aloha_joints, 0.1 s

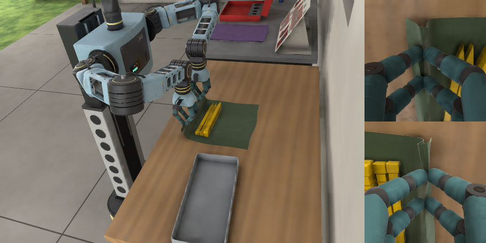R joints 105 37 -110 128 -88 74 89, 337 -88 59, 0 0 -100, -100 0 0, 0, tips 18 -5 131, 19 9 132, -19 6 131, -19 -8 132. L joints 99 39 -105 128 -91 78 89, 337 89 58, 0 0 -100, 100 0 0, 0, tips 19 5 132, 19 -10 132, -19 -7 132, -19 3 132. Torso joints 676. Base. Camera 730 -938 797, -34 70 -62, 93 35 -11
[1.723, 0.677, -1.833, 2.240, -1.583, 1.363, 1.552, 0.00, 0.019, 0.005, 0.132, 0.019, -0.010, 0.132, -0.019, -0.007, 0.132, -0.019, 0.003, 0.132, 1.828, 0.644, -1.928, 2.236, -1.531, 1.290, 1.550, 0.00, 0.018, -0.005, 0.131, 0.019, 0.009, 0.132, -0.019, 0.006, 0.131, -0.019, -0.008, 0.132, 0.676, 0.000, 0.000, 0.000]

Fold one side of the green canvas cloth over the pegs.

[1.719, 0.658, -1.819, 2.132, -1.556, 1.372, 1.461, 0.01, 0.018, -0.013, 0.122, 0.019, 0.017, 0.117, -0.019, 0.018, 0.116, -0.019, -0.021, 0.116, 1.820, 0.633, -1.915, 2.131, -1.502, 1.303, 1.455, 0.00, 0.019, 0.012, 0.122, 0.019, -0.017, 0.116, -0.019, -0.018, 0.117, -0.019, 0.018, 0.117, 0.676, 0.000, 0.000, 0.000]
